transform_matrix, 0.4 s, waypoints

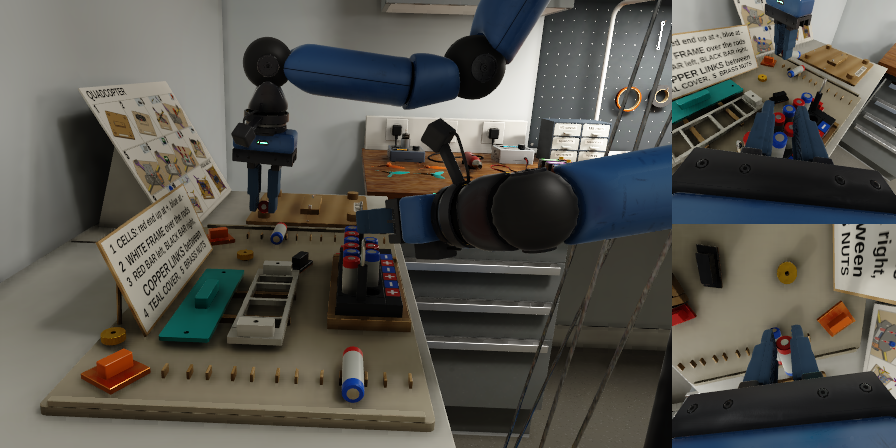R 568 -163 91, 6 -9 -99, 100 -4 6, 20. L 393 44 127, 60 -75 -28, -79 -62 -5, 25. Base. Camera 430 685 312, 2 -96 -29, -100 -3 3
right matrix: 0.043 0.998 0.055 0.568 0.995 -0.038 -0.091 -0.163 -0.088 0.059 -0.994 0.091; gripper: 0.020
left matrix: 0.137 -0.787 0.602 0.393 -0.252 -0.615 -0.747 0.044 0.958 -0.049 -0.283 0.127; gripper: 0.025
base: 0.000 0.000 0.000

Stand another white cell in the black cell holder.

right matrix: 0.127 0.976 0.179 0.517 0.944 -0.175 0.280 -0.129 0.305 0.134 -0.943 0.179; gripper: 0.000
left matrix: 0.026 -0.936 0.350 0.396 -0.503 -0.315 -0.805 0.045 0.864 -0.155 -0.479 0.138; gripper: 0.033
